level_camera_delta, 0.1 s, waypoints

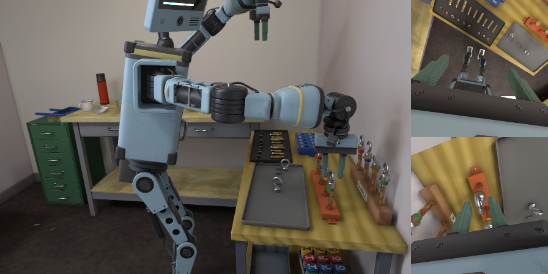R 359 415 838, -1 100 0, -96 -1 26, 32. L 239 22 1392, 1 100 0, 10 0 -99, 110. Base. Camera 558, -2 31 95, 100 6 0

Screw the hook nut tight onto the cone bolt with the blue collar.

R494462508500474500500 L500500500500500501500 B500500500
